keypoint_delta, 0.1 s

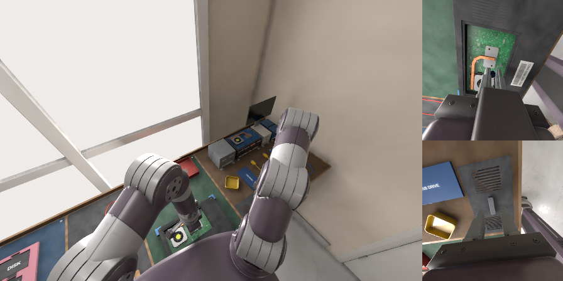R 241 776 359, -1 100 0, 55 0 -83, 36. L -84 771 229, 0 100 1, 55 1 -84, 11. Base. Camera 1641, 0 71 71, 100 0 0

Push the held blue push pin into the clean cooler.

R499498502502500501501500501 L499500500493500509505500491 B500500500
